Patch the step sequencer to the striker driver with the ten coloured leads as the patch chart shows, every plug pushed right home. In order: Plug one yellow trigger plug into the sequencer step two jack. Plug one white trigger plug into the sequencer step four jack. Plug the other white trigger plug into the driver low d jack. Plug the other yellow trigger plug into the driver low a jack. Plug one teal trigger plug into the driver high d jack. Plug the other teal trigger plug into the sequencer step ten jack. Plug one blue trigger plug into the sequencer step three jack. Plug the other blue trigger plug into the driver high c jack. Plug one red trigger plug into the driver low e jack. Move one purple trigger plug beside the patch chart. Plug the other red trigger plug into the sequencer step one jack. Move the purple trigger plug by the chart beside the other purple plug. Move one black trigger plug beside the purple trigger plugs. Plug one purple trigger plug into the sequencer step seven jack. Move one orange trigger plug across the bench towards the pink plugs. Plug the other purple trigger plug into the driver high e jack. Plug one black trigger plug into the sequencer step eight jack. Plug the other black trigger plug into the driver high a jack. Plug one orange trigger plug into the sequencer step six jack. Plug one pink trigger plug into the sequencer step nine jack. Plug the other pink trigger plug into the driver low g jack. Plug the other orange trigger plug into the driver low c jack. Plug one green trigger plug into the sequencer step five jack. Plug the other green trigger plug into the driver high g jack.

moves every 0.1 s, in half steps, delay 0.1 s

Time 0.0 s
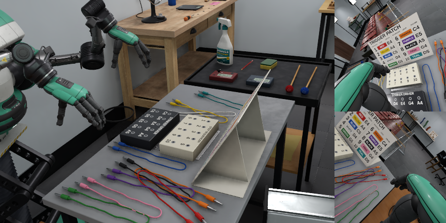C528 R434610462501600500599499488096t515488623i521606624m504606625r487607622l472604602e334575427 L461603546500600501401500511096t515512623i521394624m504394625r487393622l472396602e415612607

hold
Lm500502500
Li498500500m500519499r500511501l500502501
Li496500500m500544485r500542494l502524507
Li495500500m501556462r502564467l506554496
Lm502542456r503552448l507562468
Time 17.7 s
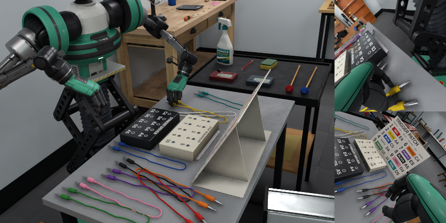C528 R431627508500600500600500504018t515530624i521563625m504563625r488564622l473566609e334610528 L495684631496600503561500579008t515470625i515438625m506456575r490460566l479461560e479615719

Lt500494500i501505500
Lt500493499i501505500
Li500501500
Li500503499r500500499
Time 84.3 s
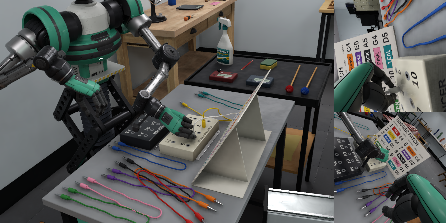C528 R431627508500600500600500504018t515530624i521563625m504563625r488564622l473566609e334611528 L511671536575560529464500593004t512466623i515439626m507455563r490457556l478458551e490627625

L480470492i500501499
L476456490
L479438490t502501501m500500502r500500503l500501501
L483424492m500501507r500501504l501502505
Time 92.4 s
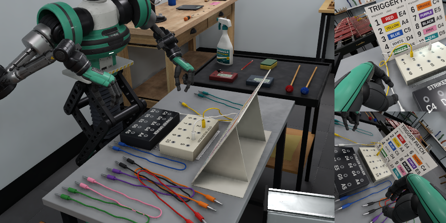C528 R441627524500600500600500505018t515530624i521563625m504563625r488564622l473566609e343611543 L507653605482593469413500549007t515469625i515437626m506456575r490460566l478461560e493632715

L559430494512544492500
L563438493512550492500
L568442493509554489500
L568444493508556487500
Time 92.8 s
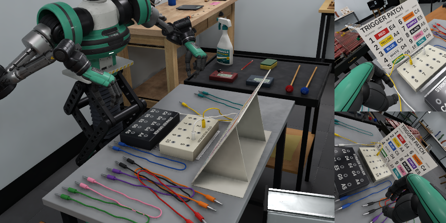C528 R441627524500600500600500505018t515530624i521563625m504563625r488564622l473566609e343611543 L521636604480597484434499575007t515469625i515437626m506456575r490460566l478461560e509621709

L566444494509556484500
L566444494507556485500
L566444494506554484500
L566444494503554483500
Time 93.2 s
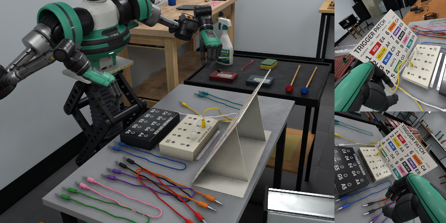C528 R441627524500600500600500505018t515530624i521563625m504563625r488564622l473566609e343611543 L533626603485599495464499593007t515469625i515437626m506456575r490460566l478461560e516616702

L564444495503556483500
L561446497500554483500
L548458496500542486500
L532472497499528491500
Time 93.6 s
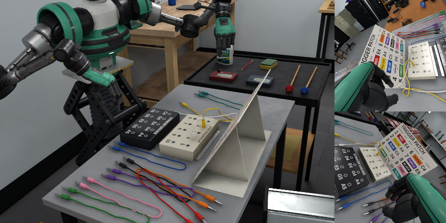C528 R441627524500600500600500505018t515530624i521563625m504563625r488564622l473566609e343611543 L549614602497600501507499600007t515469625i515437626m506456575r490460566l478461560e523608688

L516486499499514496500
hold
hold
hold
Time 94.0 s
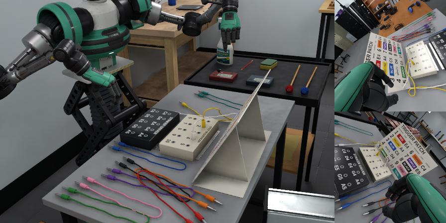C528 R441627524500600500600500505018t515530624i521563625m504563625r488564622l473566609e343611543 L552611602500600501516499599007t515469625i515437626m506456575r490460566l478461560e524606686

L501502504500502500500
L497514517499508498500
L490532536501518497500e493500546
L481552557501526497500e488494574
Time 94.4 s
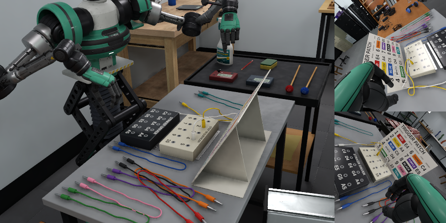C528 R441627524500600500600500505018t515530624i521563625m504563625r488564622l473566609e343611543 L551613604501600500520500598007t515469625i515437626m506456575r490460566l478461560e524607687

L474560571502532499500e482486587
L466560574501534502500e478480588
L465552565499532503500e477476579
L472538548498524504500e482478556
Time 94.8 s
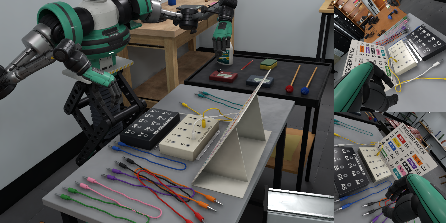C528 R441627524500600500600500505018t515530624i521563625m504563625r488564622l473566609e343611543 L546625618502600501541499591007t515469625i515437626m506456575r490460566l478461560e521604704

L484520526
L494506509499504503500
hold
hold
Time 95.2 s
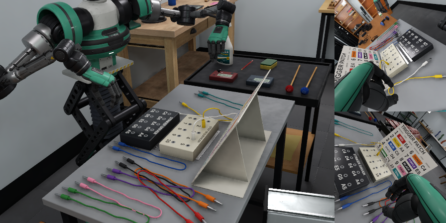C528 R441627524500600500600500505018t515530624i521563625m504563625r488564622l473566609e343611543 L543629623500600500548500587007t515469625i515437626m506456575r490460566l478461560e518601712

L493514497500498500500
L484532494500496500500
L469554490501494502500
L458568485501492502500
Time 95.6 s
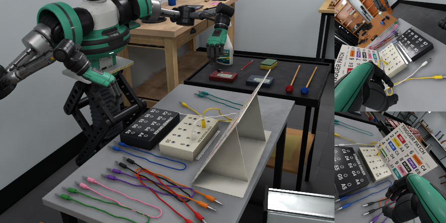C528 R441627524500600500600500505018t515530624i521563625m504563625r488564622l473566609e343611543 L541633622500600500547500588007t515469625i515437626m506456575r490460566l478461560e517602713

L446574481501490502500
L436570478501488502500
L433568476502488503500
L431566477501490504500
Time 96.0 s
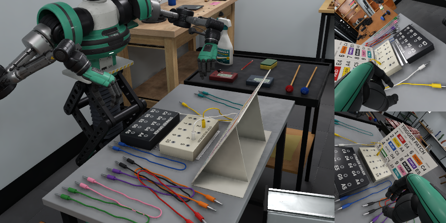C528 R441627524500600500600500505018t515530624i521563625m504563625r488564622l473566609e343611543 L527650617498600502539499592007t515469625i515437626m506456575r490460566l478461560e514606716

L433566476499490503500
L434566478499490503500
L436570478501488502500
L443570481501490502500
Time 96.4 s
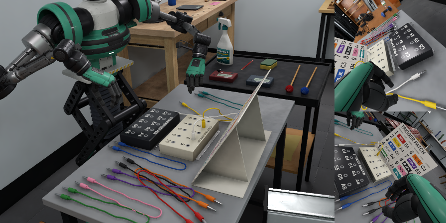C528 R441627524500600500600500505018t515530624i521563625m504563625r488564622l473566609e343611543 L515662613496600502533500594007t515469625i515437626m506456575r490460566l478461560e512610716

L455558484498492501500
L473540492498494501500
L488520496
hold
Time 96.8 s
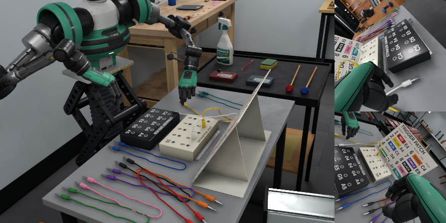C528 R441627524500600500600500505018t515530624i521563625m504563625r488564622l473566609e343611543 L507673611495600502528500596007t515469625i515437626m506456575r490460566l478461560e509616715

hold
L500500500
L497502499
L488510496500504500500
L475520493500510500500
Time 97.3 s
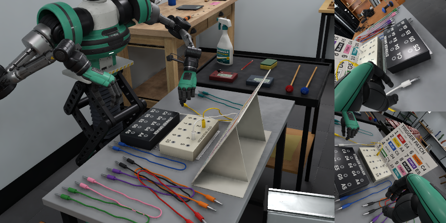C528 R441627524500600500600500505018t515530624i521563625m504563625r488564622l473566609e343611543 L506674610495600502528500596007t515469625i515437626m506456575r490460566l478461560e508617715

L465530488500514500500
L464534486500514500500
L476536490
L491532497
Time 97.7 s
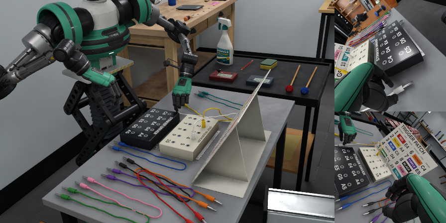C528 R441627524500600500600500505018t515530624i521563625m504563625r488564622l473566609e343611543 L500680608495600502537500593007t515469625i515437626m506456575r490460566l478461560e507621711

L498524501499500498500
L501516502
L500508500
hold
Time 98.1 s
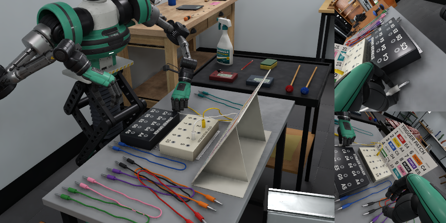C528 R441627524500600500600500505018t515530624i521563625m504563625r488564622l473566609e343611543 L499684608495600502537500593008t515470625i516438626m506456575r490460566l478461560e506623711

hold
Lt500496500i500503500
Lt500493500i501506500
hold
Lt500492499i501506499
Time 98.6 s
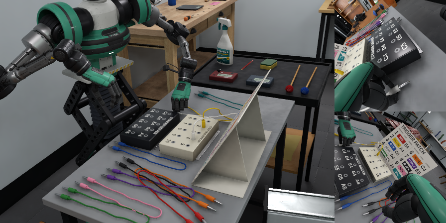C528 R441627524500600500600500505018t515530624i521563625m504563625r488564622l473566609e343611543 L499684608496600502537500593004t515468625i516442626m506456575r490460566l478461560e506623711

Lt500494498
Lt501489496i501509497m500500498r500500499l501500499
Lt501484495i502514495m500500497r500500497l501500497
Lt501483494i502515494m500500497
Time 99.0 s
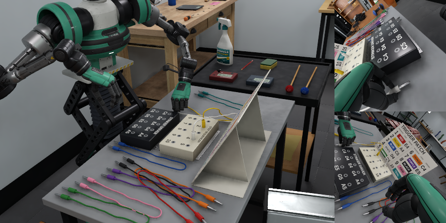C528 R441627524500600500600500505018t515530624i521563625m504563625r488564622l473566609e343611543 L499684608496600502537500593002t515467625i516443626m506456574r490460565l479461559e506623710

Lm500500497r500500497
Lm500500497r500500497l500500498
Lm500500497l500500498
Lm500500497r500500497l500499498
L500504500501500502500m500500497r500500497l501499498
L503504501505500511500
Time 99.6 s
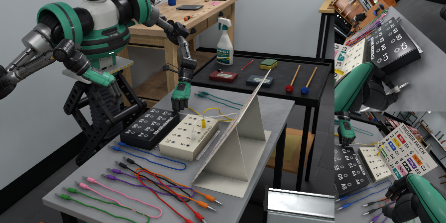C528 R441627524500600500600500505018t515530624i521563625m504563625r488564622l473566609e343611543 L499685608495600502537500593002t515467624i516443625m506456569r491460560l479460555e506623710

L506504498509500520500m500500497r500499498l500499498
L508504497511500531500
L509504496514500534500
L509506496513502537500t502484495m500499497r499499499l500499498
